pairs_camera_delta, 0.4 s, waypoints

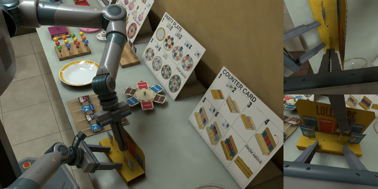R -115 252 1310, 68 16 71, 54 54 -64, 86. L -72 203 1263, 26 92 28, 84 -36 40, 5. Base. Camera 1091, -1 -76 -65

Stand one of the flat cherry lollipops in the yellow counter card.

R: position x=+0 y=+4 z=+3 rotation rx=-0.5 ry=-0.3 rz=+0.5 | L: position x=+0 y=+2 z=+3 rotation rx=-0.6 ry=+0.1 rz=-0.1 grip=-5 | base forward=+0 left=+0 turn_left=+0.0
